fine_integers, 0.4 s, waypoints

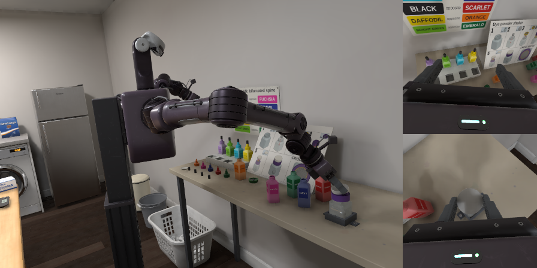R 616 -414 121, 59 -20 -79, -33 -94 0, 51. L 409 356 365, 79 -10 -61, -6 -99 9, 110. Base. Camera -37 -1143 509, 25 95 -18, 96 -27 -9
61577,-41384,12111,28292,-4822,9822,5129,40900,35595,36458,27216,-144,13378,11000,0,0,0

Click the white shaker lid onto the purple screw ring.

61800,-41422,11767,29003,-4917,8103,4176,40900,35592,36459,27215,-140,13373,11000,-5,-2,0
